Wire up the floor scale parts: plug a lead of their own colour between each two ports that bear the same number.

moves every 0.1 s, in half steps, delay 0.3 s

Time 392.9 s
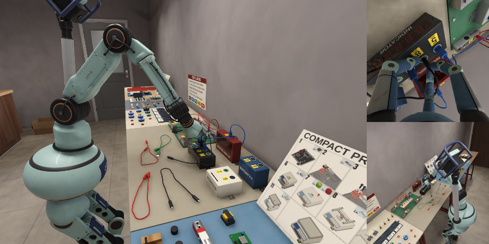C519 R524599467543580542555440558018t500473646i506510644m492511645e443482447

R502496502
R500494500
R498494500i488495493m513495493
hold
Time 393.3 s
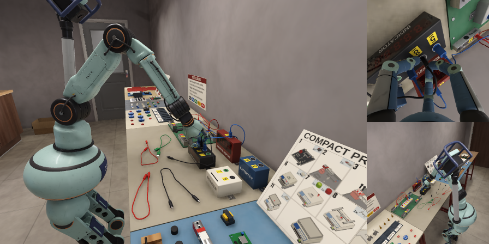C519 R525598467542581542556441558014t500473646i507505644m492506645e443481448

R498498498i488497493
hold
Ri488498493
Rt500503500i507506501m495504500
Ri518512503m483510501
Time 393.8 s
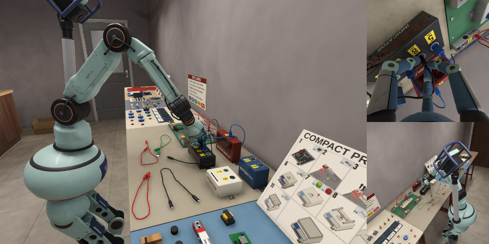C519 R525597468541581542556441558012t500473646i507503644m492504645e442481448

R498496498t500502500i520513503m481511501
Ri511506502m483510501
Ri501500500
R500500500
R498496498m498502501
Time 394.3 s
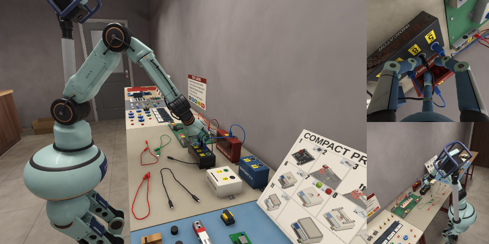C519 R525597467541581542556441558037t500476646i524514647m476514646e442481448

R496490496m501501501
R494484494m502500501
R485470489502502500500m504499500
R475458484506508502500m504498500
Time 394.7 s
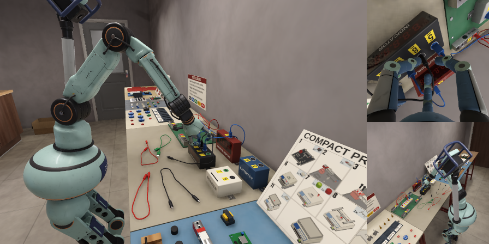C519 R524596467541581542556441558038t500476647i521513646m472516647e441480448

R469462480515518515500m503498500
R467478480524526530500m503498500
R471490484525530538500
R475498488523528540500m502498500
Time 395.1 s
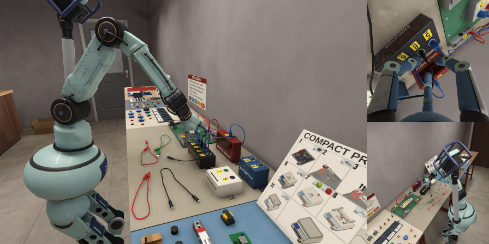C519 R519588464540580544563441550034t500476647i521512646m477514647e435475446

R475504488521528542500m501499500
R477506490517528545500
R479510490513526547500
R480512493509526547500
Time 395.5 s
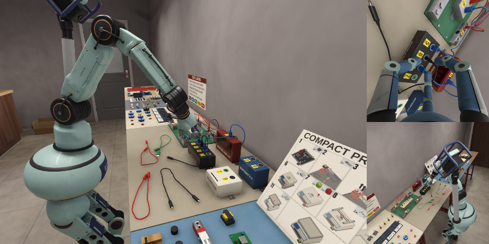C519 R513587461526582551587457525032t500476647i521512646m479512647e435475443

R482512493505526548500
R482512495503524548500
R482516495497524548500
R482518497493524548500
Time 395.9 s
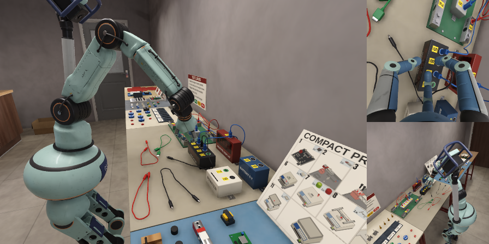C519 R507589459506584553599491504032t500476647i521512646m479512647e440479441

R482518497489524547500
R482520497485522547500
R482524497481520547500
R482526497477520546500
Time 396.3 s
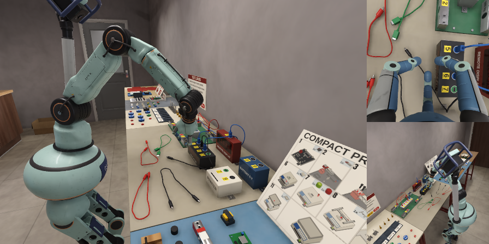C519 R503593458484585550595527485032t500476647i521512646m479512647e447485441

R480530499475520544500
R480536501475518540500
R482540501482512531500
R486538501491504519500
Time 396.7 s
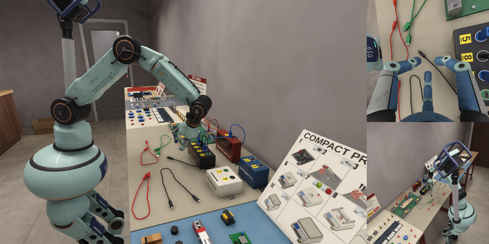C519 R498598457461583540577553465032t500476647i521512646m479512647e454494443

R492524501
R498508500498500502500
hold
hold
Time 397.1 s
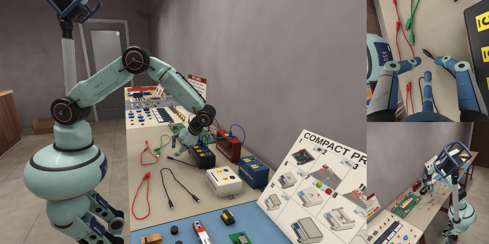C519 R494606457449579534566562456032t500476647i521512646m479512647e459502444

hold
R489514507t500505500i496498500m505497500
R479528515500498500500
R477534518500496500500t500505500i496498500m505497500
R479532517t500501500i498499500m501499500
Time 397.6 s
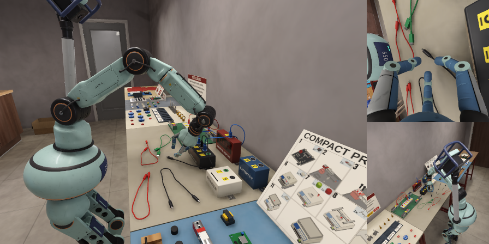C519 R494606457449579534565561456032t500476647i521512646m479512647e460502444

R485532509t500506498i493496497m507496496
R494528504t500501500i498498500m501499500
R498520502t500506498i493496497m508495497
R500514502t500511495i487492493m514492493
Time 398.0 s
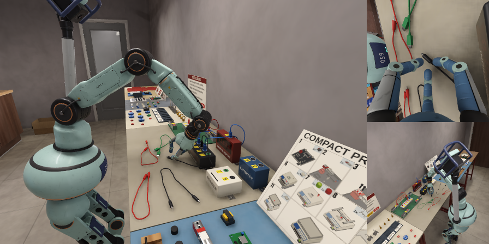C519 R489613460448579533566561457022t500481646i517510646m484509647e461503446

Rt500498501i502501501m497502501
R500502500i506504504
Rt500492503i507505504m491506504
Rt500497501i506505504m493505503
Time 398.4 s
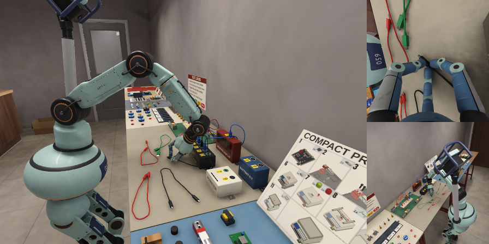C519 R489618461448579533566561457003t500490643i509504643m493503643e462505446

Ri507505503m494505503
Rt500503500i492496498m507497499
Ri490496496m510496497
Rm509497497
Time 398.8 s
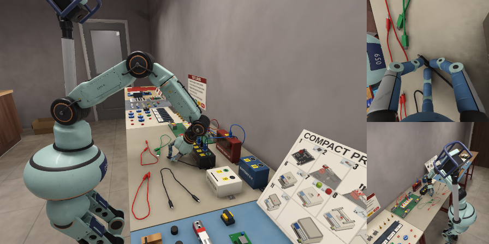C519 R489617461448579533566561457015t500482647i512506645m487506645e462505446

Ri494498498
Ri493498498
Ri493498497
Rt500501500
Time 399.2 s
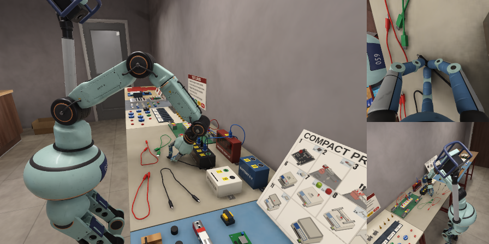C519 R489618461448579533566561457007t500484647i508503644m491504645e462505446

Rt500502500m506500498
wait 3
R500490500
R500474500
R500452500t500499500
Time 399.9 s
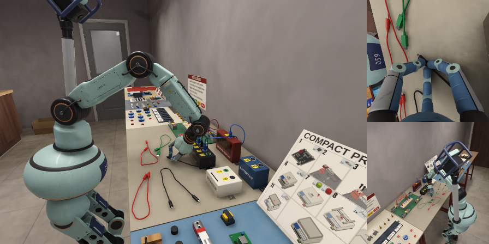C519 R489618461448579533566561457006t500485647i507503644m490504645e462505446

R500438500i493498497
R498456500i492497497
hold
hold
